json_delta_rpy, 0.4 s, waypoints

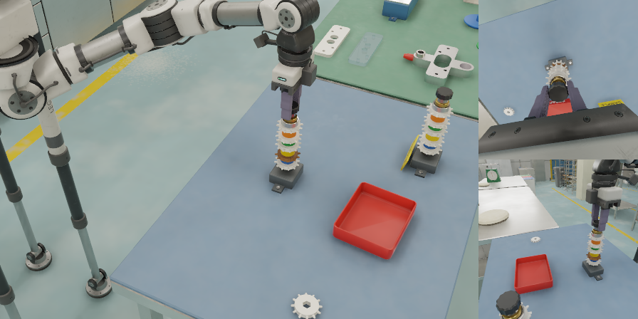R 811 214 201, 0 -1 -100, -1 100 -1, 34. Camera 1188 -714 936, -36 66 -66, 88 47 0

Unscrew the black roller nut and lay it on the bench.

{"arm": {"position": {"x": -0.3, "y": 0.1, "z": 0.2}, "rotation": {"roll": 0.0, "pitch": 0.0, "yaw": 28.0}, "grip": 0.00}}
